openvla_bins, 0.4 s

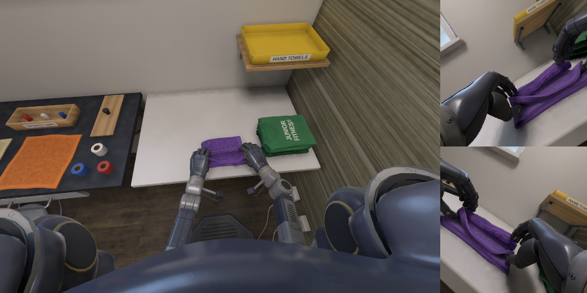R 106 35 751, -37 -15 92, -28 -92 -27, 33, tips 15 23 125, 21 71 125, 4 71 125, -12 70 122, -28 72 109. L -57 52 742, 16 -24 96, -4 97 24, 31, tips 15 -26 124, 21 -72 125, 4 -72 125, -12 -69 122, -27 -71 109. Base. Head -6 60. Camera 1511, 0 -50 -87

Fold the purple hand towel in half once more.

130 136 114 114 132 125 84 128 128 128 128 127 129 128 128 128 128 128 128 128 128 128 128 135 113 113 128 128 37 128 125 127 128 131 128 127 131 128 128 130 128 128 129 128 128 128 128 128 128
